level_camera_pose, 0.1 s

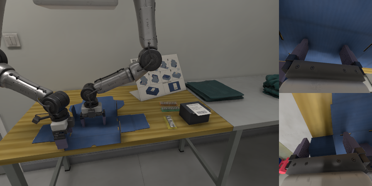R -327 447 544, 0 100 0, -20 0 98, 94. L -241 465 687, 1 100 0, 98 -1 21, 93. Base. Camera 480, 0 40 92, 100 1 0
R418612386500600500480500598094 L440616422501600500598499521093 B500500500

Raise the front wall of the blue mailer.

R417610389500600500480500598094 L440619422506600501598494521094
